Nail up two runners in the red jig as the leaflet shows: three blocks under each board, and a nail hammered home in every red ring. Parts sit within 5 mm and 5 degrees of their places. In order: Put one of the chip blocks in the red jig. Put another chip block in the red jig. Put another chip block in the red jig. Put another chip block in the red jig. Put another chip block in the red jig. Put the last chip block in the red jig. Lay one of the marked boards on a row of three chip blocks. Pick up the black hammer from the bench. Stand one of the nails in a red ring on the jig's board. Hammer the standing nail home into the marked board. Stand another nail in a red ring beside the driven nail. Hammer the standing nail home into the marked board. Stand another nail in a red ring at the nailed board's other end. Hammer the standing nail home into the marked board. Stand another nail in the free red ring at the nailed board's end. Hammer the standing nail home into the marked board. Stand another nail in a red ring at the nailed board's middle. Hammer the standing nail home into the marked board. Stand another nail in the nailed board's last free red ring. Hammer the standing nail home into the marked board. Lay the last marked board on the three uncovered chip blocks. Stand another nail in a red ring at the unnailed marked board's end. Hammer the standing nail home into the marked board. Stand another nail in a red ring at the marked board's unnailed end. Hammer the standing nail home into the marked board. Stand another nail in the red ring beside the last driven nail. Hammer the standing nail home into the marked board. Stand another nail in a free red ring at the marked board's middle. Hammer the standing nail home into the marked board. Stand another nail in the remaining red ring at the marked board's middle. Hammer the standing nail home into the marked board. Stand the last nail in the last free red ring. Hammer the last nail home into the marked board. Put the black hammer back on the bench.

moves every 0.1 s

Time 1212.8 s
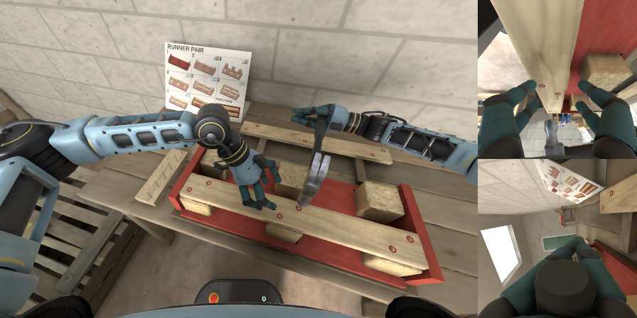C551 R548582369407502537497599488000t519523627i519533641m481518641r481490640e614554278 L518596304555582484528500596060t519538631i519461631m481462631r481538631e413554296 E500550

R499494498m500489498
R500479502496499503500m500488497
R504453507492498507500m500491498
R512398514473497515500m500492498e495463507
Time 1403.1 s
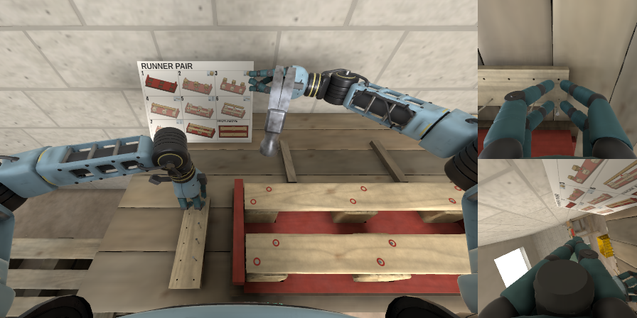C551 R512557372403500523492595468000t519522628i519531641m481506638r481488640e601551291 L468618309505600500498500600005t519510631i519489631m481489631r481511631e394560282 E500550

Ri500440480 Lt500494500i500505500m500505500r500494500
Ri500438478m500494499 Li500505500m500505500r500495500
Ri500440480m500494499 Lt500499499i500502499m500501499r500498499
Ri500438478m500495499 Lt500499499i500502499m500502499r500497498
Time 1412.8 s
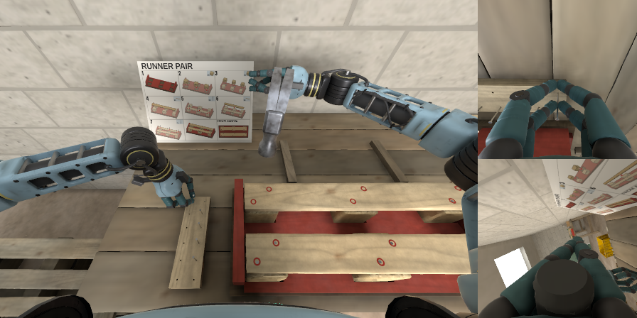C551 R512557372403500523492595468000t519522628i519531641m481507638r481488640e601551291 L460617309518598500498500600000t519506632i519493632m481493632r481509631e384559270 E500550

Ri500438478 Lm500503498
Ri500440480m500493499
Ri500438478
Ri500440480m500494499 Li500502499m500502499
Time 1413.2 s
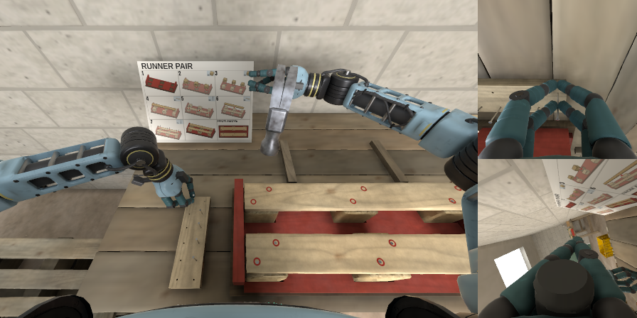C551 R512557372403500523492595468000t519522628i519531641m481512640r481488640e601551291 L460617309518598500498500600000t519506631i519493631m481493631r481509631e384559270 E500550

Ri500438478m500493499
Ri500440480m500492499
Ri500438478
Ri500440480m500489498
Ri500438478
Ri500440480m500487498
Ri500438478 L500498499
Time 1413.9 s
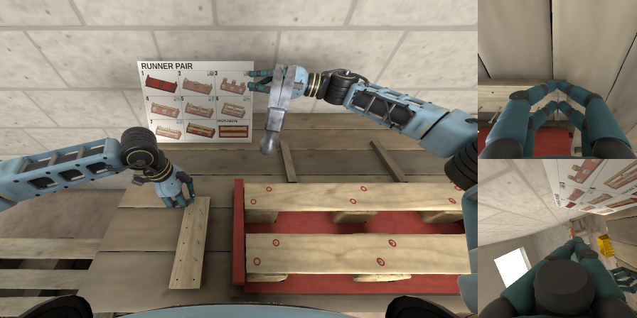C551 R512557372403500523492595468000t519522628i519531641m481516641r481488640e601551291 L460617309518598500498500600000t519507631i519493631m481493631r481509631e384559270 E500550

Ri500440480m500487497 L501496499
Ri500438478m500486497 L502493499
Ri500440480m500486497 L504490498
Ri500438478m500485496 L504480498500501496500
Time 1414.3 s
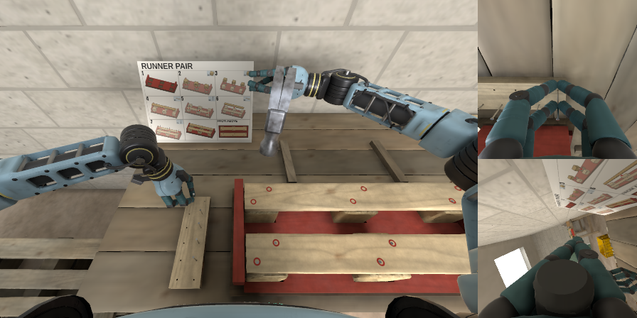C551 R512557372403500523492595468000t519522628i519531641m481511640r481488640e601551291 L461615309518598500498500600000t519507631i519493631m481493631r481509631e384559271 E500550

Ri500440480 L504467499500502491500
Ri500438478 L504454499499504485500
Ri500440480 L505446499498505481500
Ri500438478 L510447497498505481500
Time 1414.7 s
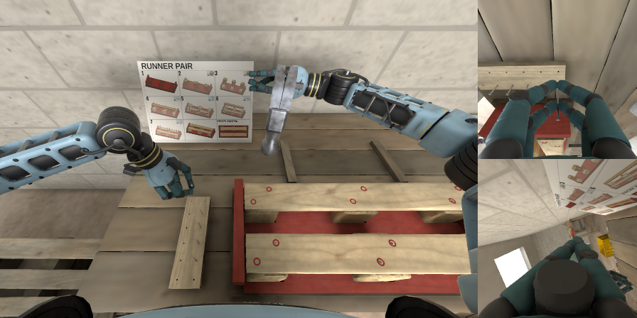C551 R512557372403500523492595468000t519522628i519531641m481507639r481488640e601551291 L462601309532595499502501600000t519507631i519493631m481493631r481509631e382556267 E500550

Ri500440480m500491498 L517453495498505483500e497489497
Ri500438478e499498501 L531467491499504488500
Ri500440480e498497501 L545480487499502492500
Ri500438478m500489497e499497501 L556491483
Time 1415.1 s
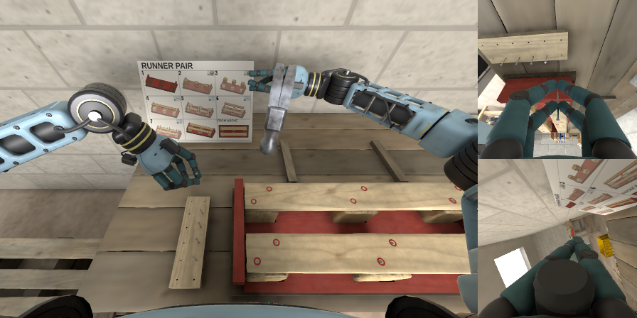C551 R512557372403500523492595468000t519522628i519531641m481511640r481488640e601551292 L472588307547588496507501600000t519507631i519493631m481493631r481509631e383552269 E500550

Ri500440480e498496501 L561496481
Ri500438478e499497501 L561500481
Ri500440480e499496500 L558502482
Ri500438478e499497501 L549508486
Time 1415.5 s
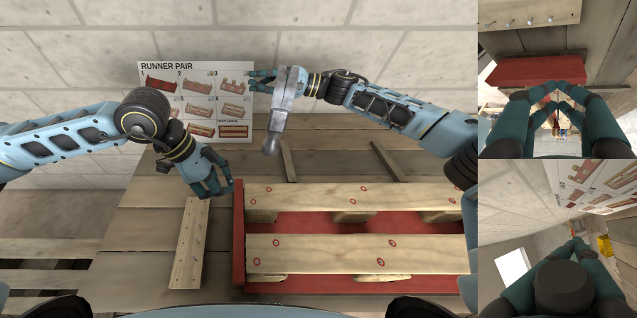C551 R512557372403500523492595468000t519522628i519531641m481508639r481488640e601551291 L493588301547588495507502600000t519507631i519493631m481493631r481509631e394552284 E500550

Ri500440480e498496502 L538514491
Ri500438478e498496502 L523514496
Ri500440480e499496502 L510509498e509509506
Ri500438478m500492498e498497502
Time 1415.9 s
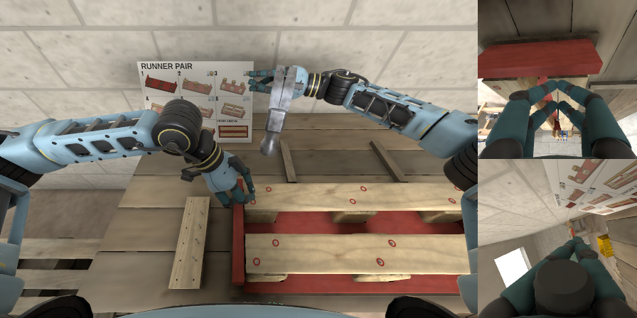C551 R512557372403500523492595468000t519522628i519531641m481508639r481488640e601551291 L503592300548588495507502600000t519507631i519493631m481493631r481509631e402553290 E500550

Ri500440480e498497502
Ri500438478e498497502
Ri500440480m500492498e497496501
Ri500438478m500493498e498496502
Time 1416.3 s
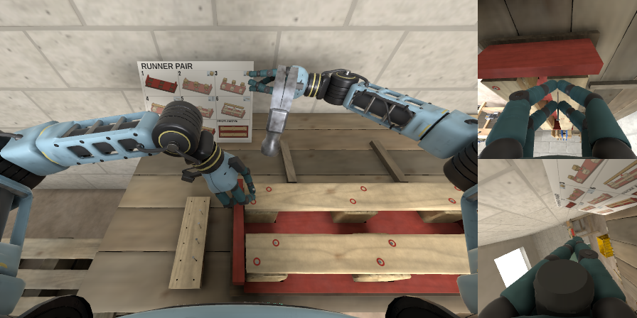C551 R512557372403500523492595468000t519522628i519531641m481508639r481488640e601551291 L503592300548588495507502600000t519507631i519493631m481493631r481509631e402554290 E500550

Ri500440480e498496502
Ri500438478e497496502
Ri500440480m500494499e498497502
Ri500438478e498497502
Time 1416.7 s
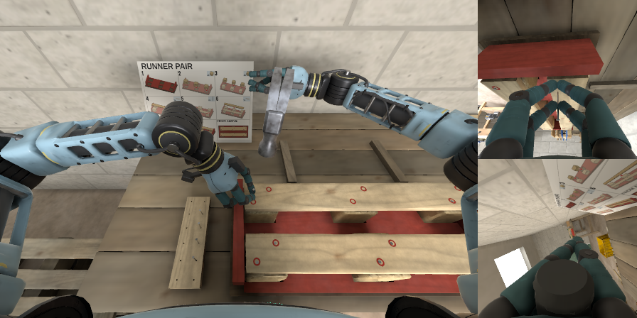C551 R512557372403500523492595468000t519522628i519531641m481510639r481488640e601551291 L503592300548588495507502600000t519507631i519493631m481493631r481509631e402554290 E500550

Ri500440480e498497501
Ri500438478e498496502
Ri500440480e498496502
Ri500438478m500490498e498497502
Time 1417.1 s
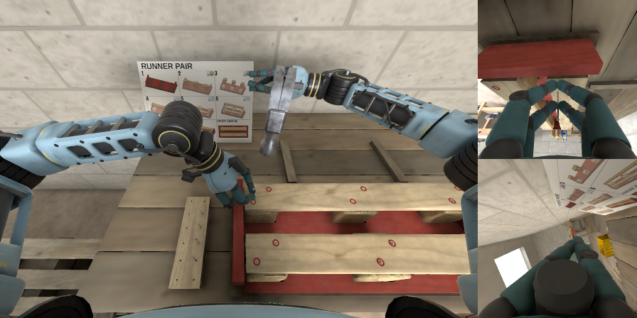C551 R512557372403500523492595468000t519522628i519531641m481512640r481488640e601551291 L503592300548588495507502600000t519507631i519493631m481493631r481509631e402554290 E500550

Ri500440480e498497502 L501501498501500500500
Ri500438478m500489498e498497502 L502503498502500499500
Ri500440480e498496502 L503504498503501499500
Ri500438478m500490498e498496502 L502505499
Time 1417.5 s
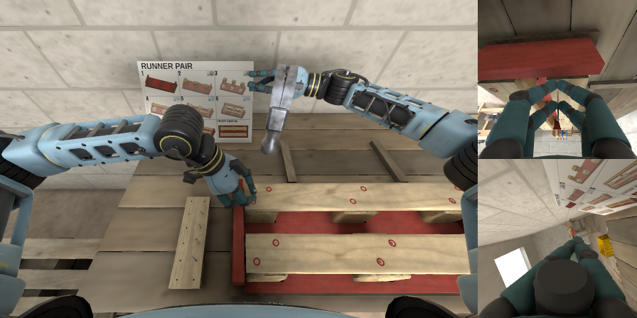C551 R512557372403500523492595468000t519522628i519531641m481514641r481488640e601551291 L504593299549587497507499600000t519507631i519493631m481493631r481509631e402555290 E500550

Ri500440480e498496502 L501506499502500500500
Ri500438478e498497502 L500506499
Ri500440480m500487497e498497502 L500505499
Ri500438478e498497502
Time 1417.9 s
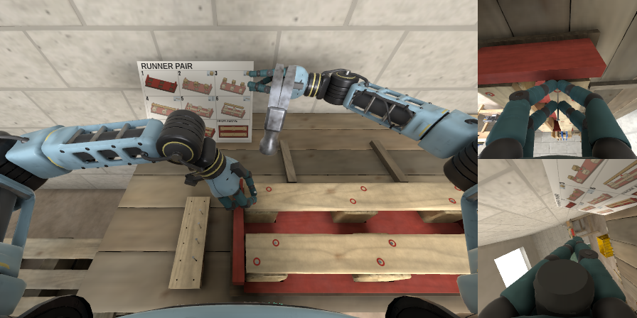C551 R512557372403500523492595468000t519522628i519531641m481513640r481488640e601551291 L504595300548587498507498600000t519507631i519493631m481493631r481509631e402555290 E500550

Ri500440480m500487497e498496501
Ri500438478m500486496e498496502
Ri500440480e497495501
Ri500438478m500488497
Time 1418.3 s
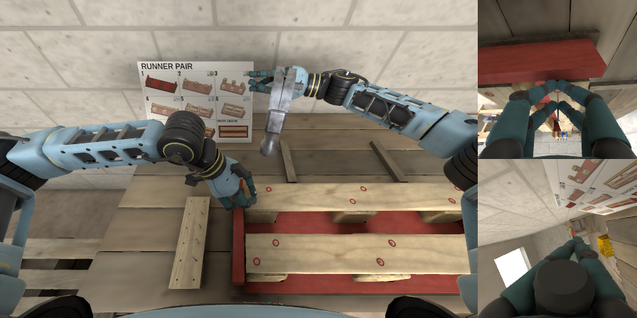C551 R512557372403500523492595468000t519522628i519531641m481507638r481488640e601551291 L504595300548587498507498600000t519507631i519493631m481493631r481509631e402556290 E500550

Ri500440480m500488497
Ri500438478
Ri500440480m500491498
Ri500438478m499491498
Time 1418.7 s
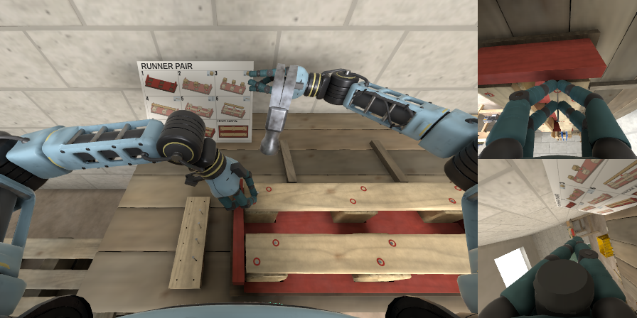C551 R512557372403500523492595468000t519522628i519531641m481510640r481488640e601551291 L504595300548587498507498600000t519507631i519493631m481494631r481508631e402556290 E500550

Ri500440480m499491498 Lm500502499
Ri500438478m499490498
Ri500440480m499491498
Ri500438478m499489498
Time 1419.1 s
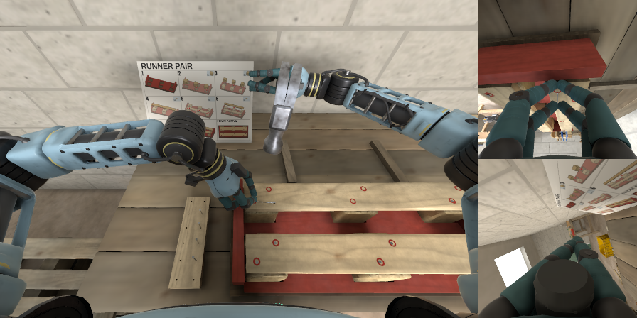C551 R512557372403500523492595468000t519522628i519531641m481512640r481488640e601551291 L504595300548587498507498600000t519507631i519493631m481494631r481508631e402556290 E500550

R503499498i500440480 L499497498
R511499497i500438478 L500494498
R524500495i500440480e510498492 L501489498
R538502493i500438478e516498488 L502485498500500501500
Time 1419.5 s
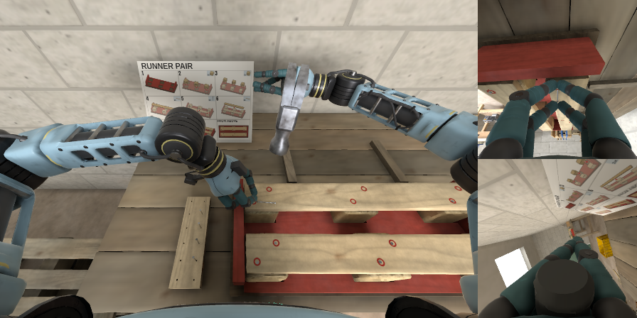C551 R517557372403500524492595468000t519522628i519531641m481513640r481488640e603551290 L505593299548587498507498600000t519507631i519493631m481494631r481508631e403555290 E500550

R550503491i500440480e519498484 L507483498500500505500
R556504491i500438478e519498482 L515486497501500510500
R558503490i500440480e517499483 L523490497501501515500
R559504491i500438478m499488497e515498484 L528494497502501518500
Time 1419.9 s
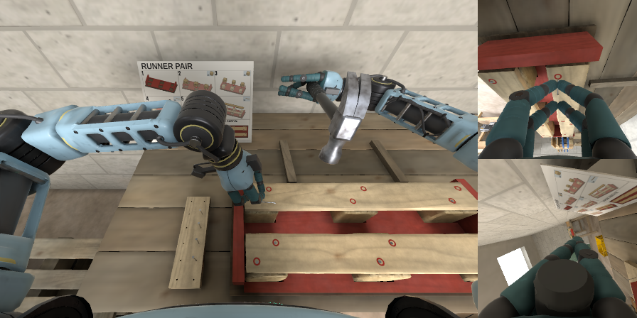C551 R536559369403500524492595469000t519522628i519531641m481512640r481488640e610551283 L510589299537593498508499600000t519507631i519493631m481494631r481508631e411549296 E500550

R558504491i500440480m499488496e512499486 L530496496502501520500
R558504491i500438478e509501489 L530497495502500521500
R558503490i500440480m499489496e508500490 L531496495502500521500
R558503490i500438478m499488496e505500494 L530496495502500521500
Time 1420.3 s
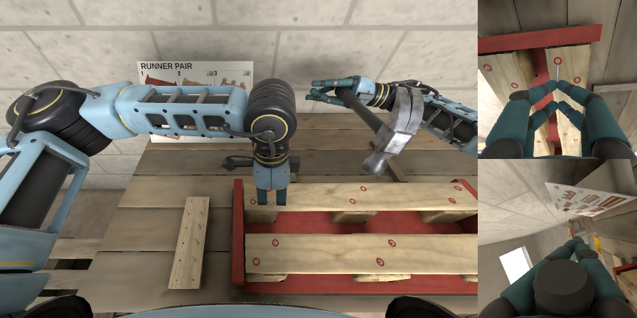C551 R557561367403500524492595468000t519522628i519531641m481506638r481488640e614552278 L520588298512599499509500600000t519507631i519493631m481494631r481508631e434541302 E500550

R547502491i500440480m499490497e502501498 L525497495502500516500
R527500494i500438478e500500502 L514498496501500509500
R508499497i500440480e498500504 L504499498501500503500
Ri500438478e498498504
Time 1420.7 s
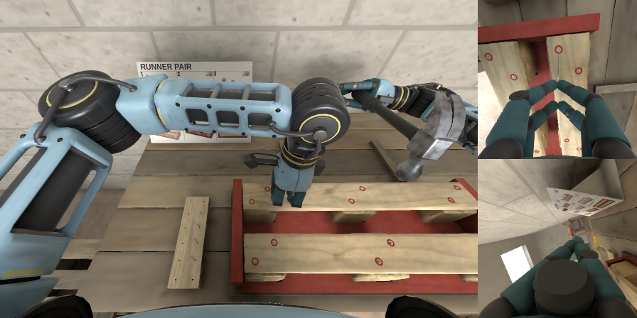C551 R566562366403499523492595469000t519522628i519531641m481505638r481488640e615553276 L525588298500600500509500600000t519507631i519493631m481494631r481508631e448537301 E500550

Ri500440480m499493498
Ri500438478m499493499
Ri500440480
Ri500438478m499493499 Lt500501501i500499501m500499501r500501501
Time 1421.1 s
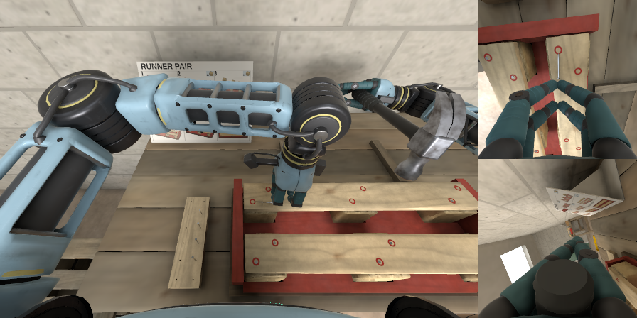C551 R566562366403500523492595468000t519522628i519531641m481509639r481488640e615552276 L525588298500600500509500600000t519507631i519493631m481494631r481508631e448537301 E500550

Ri500440480 Lt500515504i500485504m500484505r500516505
Ri500438478m499492498 Lt500535505i500463505m500462505r500534505
Ri500440480 Lt500551500i500457502m500455502r500543502
Ri500438478 Lt500538498i500463499m500456497r500540498
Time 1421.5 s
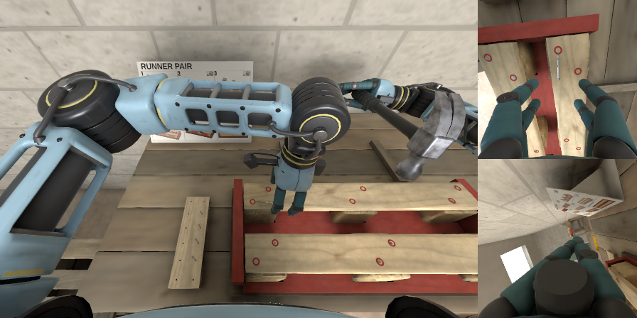C551 R566562366403500523492595468000t519522628i519531641m481510639r481488640e615552276 L525588298500600500509500600060t519540637i519464637m481464636r481536636e448537301 E500550

Ri500440480 Lt500525495i500470495m500470495r500530495
Rt500533462i500439478m500490498 Lt500512496i500481495
Ri500441481
Rt500532461i500440479m500490498
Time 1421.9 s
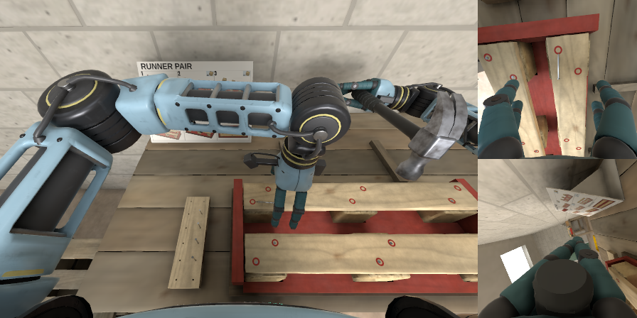C551 R566562366403500523492595468000t519522627i519531641m481512640r481488640e615552276 L525588298500600500509500600112t519566631i519435631m481435632r481565632e448537301 E500550

Ri500441481m500490498
Ri500439479
Rt500533462i500460493m500490498
Rt500533461i500474498
Rt500533462i500478499
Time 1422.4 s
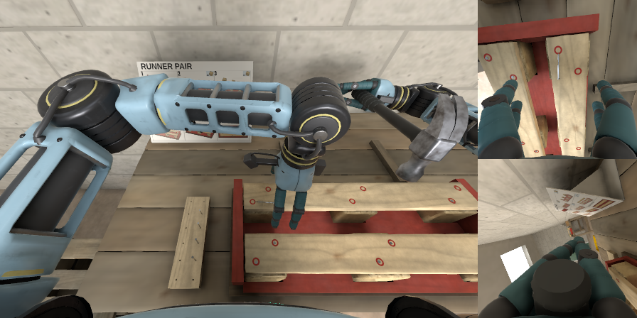C551 R566562366403500523492595469000t519523627i519533641m481515641r481488640e615552276 L525588298500600500509500600112t519566631i519434631m481435632r481566631e448537301 E500550

Rt500532465i500478499 L498500499500510500500t500488500i500511500m500510499r500490499
Rt500531467i500477499m499487497 L498500499500531500500t500487500i500512500m500511499r500488499
Rt500530467i500474499 L499499499500550500500t500488500i500512500m500510499r500489499
Rt500530468i500471498m499487497 L499499498500561500500t500488500i500511500m500511500r500489500
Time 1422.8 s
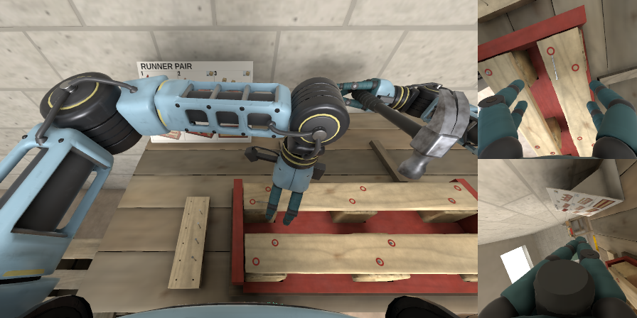C551 R566562366403500523492595468000t519524626i519536641m481512640r481488640e615552276 L525588298500600500538500593092t519554631i519445631m481445631r481555631e448538302 E500550

Ri500468497m499486496 L499499498500564500500t500488495i500511499m500512499r500488497
Ri500466496 L499500498501564500500t500488491i500511495m500512495r500488493
Rt500530468i500463495 L499500499501564500500t500483482i500512488m500512488r500486486
L498500499500564500500t500486485i500517483m500516483r500484484
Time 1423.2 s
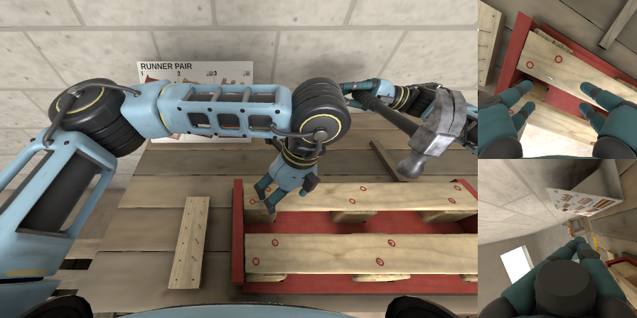C551 R566562366403500523492595468000t519524627i519534641m481507639r481488640e615552276 L525588298500600500592500539061t519536621i519459627m481459627r481540625e449540302 E500550

Ri500459493m499491498 L498499499500564500500t500490489i500514485m500514485r500487486
Ri500458493m499492498 L498499499500564500500t500491494i500510489m500511489r500490490
Ri500455492 L499499498500565500500t500491497i500508493m500508493r500491494
Rt500531467i500453490 L499499498500565500500t500491498i500508496m500508496r500491497
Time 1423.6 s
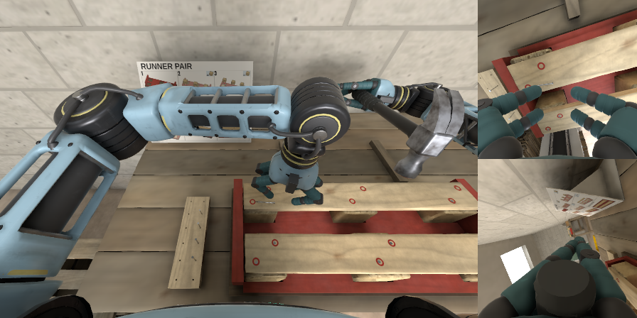C551 R566562366403500523492595468000t519523627i519534641m481509639r481488640e615552276 L525588298500600500596500472035t519524610i519473612m481473612r481526611e449542302 E500550

Ri500449488 L499500498500565500500i500509498m500509498r500490499
Rt500532466i500447487m499490498 L499500499500564499500t500495500m500506499r500494500
Ri500445485 L499500499500564500500i500506499m500506499r500495499
Rt500532465i500443483m499491498 L499499499500564500500t500499500i500502499m500502499r500498499
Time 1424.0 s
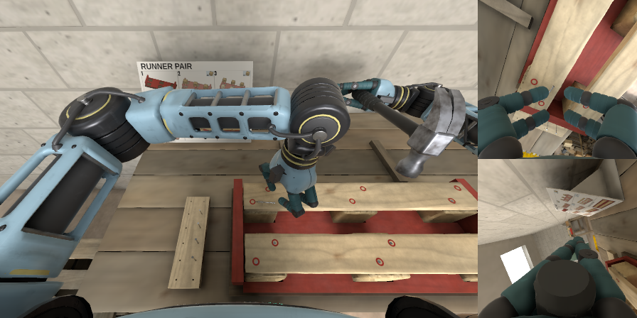C551 R566562366403500523492595468000t519522627i519532641m481512640r481488640e615552276 L525588298500600500539500408016t519515609i519482609m481482609r481517609e449544302 E500550

Ri500441482m499490498 L499499499500554500500t500499499i500502499m500502499r500498499
Rt500533464i500440480m499490498 L499499499500534500500
Ri500439479m499490498
Rt500533463
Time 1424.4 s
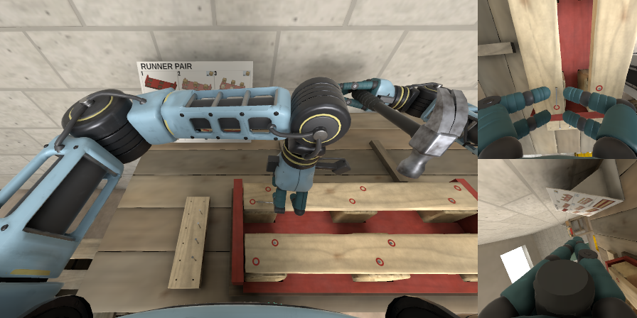C551 R566562366403500523492595468000t519522628i519531641m481515641r481488640e615552276 L525588298500600500491500400014t519514608i519484609m481484608r481515609e449544302 E500550

Ri500439478m499488497
Rm499487497
Rt500534462i500439478m499488497
Ri500441480m499487497
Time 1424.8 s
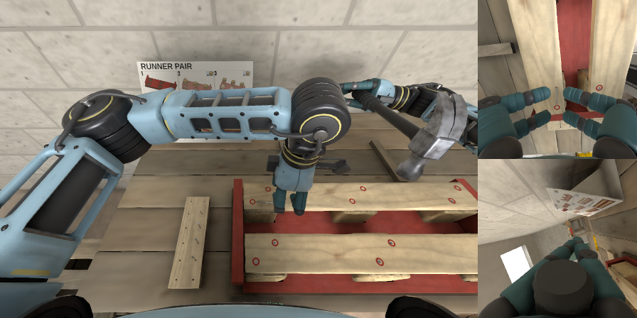C551 R566562366403500523492595469000t519522628i519531641m481510640r481488640e615552276 L525588298500600500491500400014t519514608i519484608m481484608r481515609e449544302 E500550

Ri500439478m499488497 L497499498
Rm499488497
Rm499489497
hold
